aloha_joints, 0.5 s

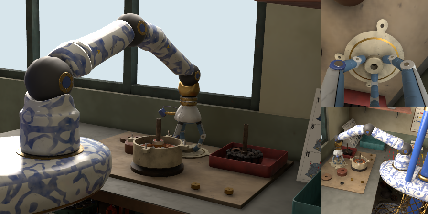R joints -22 64 -11 60 12 56 0, 643 172 31, 0 0 -100, 98 17 0, 45, tips 0 -32 146, 25 14 147, -26 15 147. Torso joints 558. Base. Camera -406 -1039 473, 60 78 -19, 80 -60 3
[-0.381, 1.122, -0.191, 1.052, 0.207, 0.980, 0.007, 0.32, 0.000, -0.032, 0.146, 0.025, 0.014, 0.147, -0.026, 0.015, 0.147, 0.558, 0.000, 0.000, 0.000]

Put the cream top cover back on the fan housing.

[-0.383, 1.089, -0.194, 1.055, 0.201, 1.012, 0.010, 0.17, 0.000, -0.003, 0.134, -0.009, -0.005, 0.125, 0.009, -0.005, 0.125, 0.558, 0.000, 0.000, 0.000]
